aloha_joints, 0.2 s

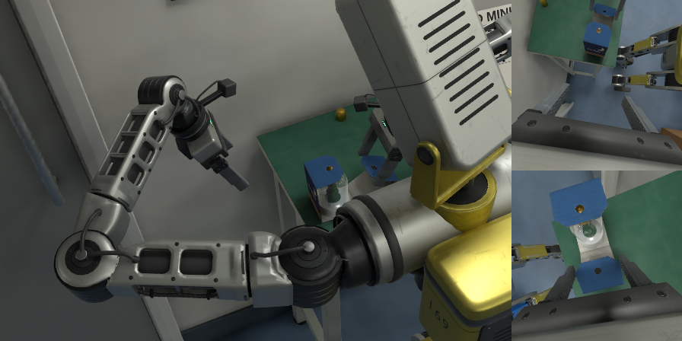R joints 109 41 -119 124 -86 43 -2, 363 -59 85, 7 42 -91, 99 -17 0, 79. L joints 100 70 -81 113 -61 89 -48, 370 223 223, -4 -42 -91, -100 9 0, 96. Torso joints 355. Base. Camera -425 404 1024, 68 -19 -71, -38 -92 -12
[1.749, 1.213, -1.420, 1.977, -1.057, 1.546, -0.831, 0.88, 1.910, 0.719, -2.084, 2.167, -1.496, 0.758, -0.036, 0.72, 0.355, 0.000, 0.000, 0.000]

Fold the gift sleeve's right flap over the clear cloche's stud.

[1.750, 1.213, -1.419, 1.976, -1.056, 1.546, -0.831, 0.88, 1.926, 0.684, -2.018, 2.146, -1.435, 0.760, -0.025, 0.70, 0.355, 0.000, 0.000, 0.000]
